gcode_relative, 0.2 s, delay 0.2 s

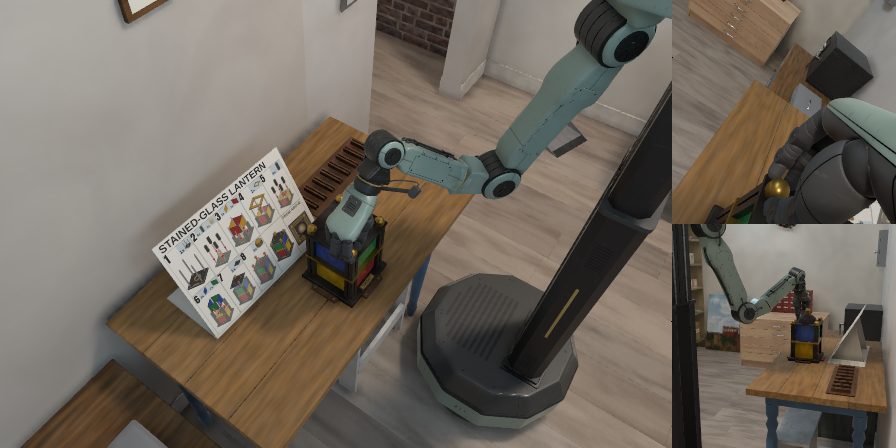R 372 474 218, 0 0 -100, 11 99 0, 17, tips 19 36 149, 31 72 150, 8 73 149, -13 49 79. Base. Camera -16 1113 1285, 34 -51 -79, -82 -57 1

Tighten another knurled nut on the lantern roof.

G91 G1 X0.1 Y0.4 Z0.2 A-0.1 B0.0 C-8.0 S2.0
M100 (ring) 0.0 0.0 -2.6
